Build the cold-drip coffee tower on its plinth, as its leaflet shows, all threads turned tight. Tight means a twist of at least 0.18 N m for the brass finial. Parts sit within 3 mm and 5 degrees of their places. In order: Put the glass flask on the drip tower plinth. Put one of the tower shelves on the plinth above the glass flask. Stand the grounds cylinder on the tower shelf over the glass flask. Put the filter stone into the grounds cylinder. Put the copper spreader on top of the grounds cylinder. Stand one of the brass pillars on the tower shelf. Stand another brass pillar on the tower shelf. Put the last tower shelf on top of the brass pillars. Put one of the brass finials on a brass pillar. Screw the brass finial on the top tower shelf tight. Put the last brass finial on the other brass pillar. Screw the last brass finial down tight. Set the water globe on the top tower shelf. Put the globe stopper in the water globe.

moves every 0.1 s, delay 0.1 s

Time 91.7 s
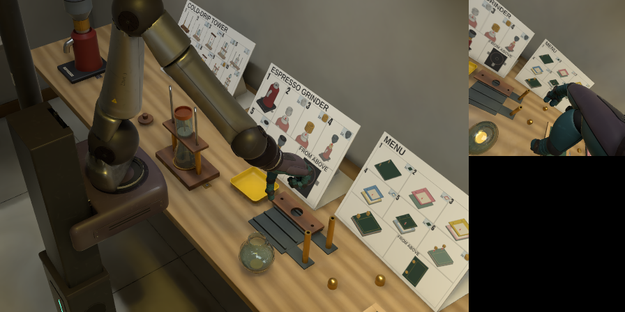C541 R530760519502600498585499553070t515504624i524589626m507590626r490540566l478539559e453641517

hold
R505512503500501500500t500508500i500493500m500493500
R510525507500503500500t500503500i500499500m500499500
R517541512501504500500t500508500i499497500m500497499r500500499l501500499
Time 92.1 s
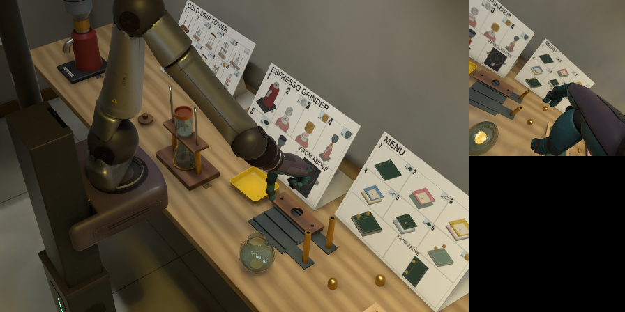C541 R531761519503600498585499552064t515507624i524586626m507587626r490540566l478539559e454641517

R522551514501506501500i500495500m500495500r500500501l501500500
R524556516501506501500i500496500m500495500
R524558516501507501500t500504500i500496500m500495500r500500501
R524558517500507500500t500501500i500499500m500499500
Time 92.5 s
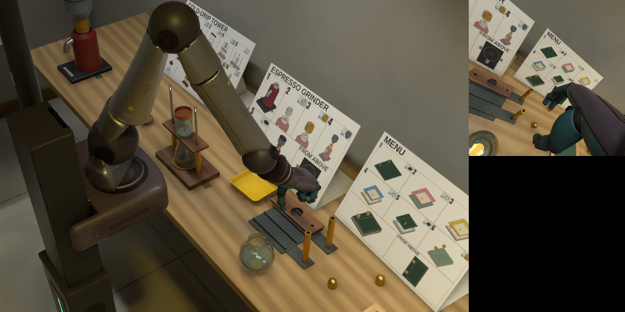C541 R538778524501600499588499547054t515513624i524582626m507582625r490540566l479539559e470648513

R524558516500507500500t500506500i500497500m500497500r500500499l500500499
R522555515500506500500t500501500i500497500m500497500l500499500
R519551512500505500500t500504500
R514541509500504499500t500499500l500500501
